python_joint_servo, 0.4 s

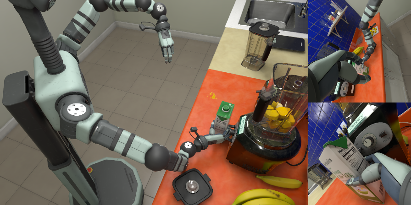R joints 72 44 45 73 -58 30 2, 649 -274 99, 74 68 0, 68 -74 0, 57, tips 13 6 106, 17 78 107, 3 74 105, -11 74 102. L joints 126 25 68 82 34 -53 -96, 502 8 341, 1 -14 -99, 11 99 -13, 43, tips 12 -12 105, 20 -68 105, 5 -68 105, -8 -34 56. Torso joints 807. Camera 173 -771 955, 21 65 -73, 93 -37 -6
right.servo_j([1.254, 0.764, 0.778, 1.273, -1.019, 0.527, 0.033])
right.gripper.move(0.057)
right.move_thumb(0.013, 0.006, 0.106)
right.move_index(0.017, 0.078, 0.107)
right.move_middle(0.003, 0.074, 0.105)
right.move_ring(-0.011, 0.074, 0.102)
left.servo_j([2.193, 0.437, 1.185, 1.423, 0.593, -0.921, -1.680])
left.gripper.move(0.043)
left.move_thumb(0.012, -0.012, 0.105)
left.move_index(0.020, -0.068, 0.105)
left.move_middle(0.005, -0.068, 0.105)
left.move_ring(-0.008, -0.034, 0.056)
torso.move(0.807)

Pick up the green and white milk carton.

right.servo_j([1.281, 0.783, 0.767, 1.355, -1.040, 0.554, -0.022])
right.gripper.move(0.042)
right.move_thumb(0.014, 0.022, 0.107)
right.move_index(0.017, 0.071, 0.109)
right.move_middle(0.003, 0.063, 0.103)
right.move_ring(-0.011, 0.069, 0.102)
left.servo_j([2.196, 0.407, 1.155, 1.392, 0.582, -0.969, -1.732])
left.gripper.move(0.044)
left.move_thumb(0.012, -0.011, 0.105)
left.move_ring(-0.009, -0.034, 0.056)
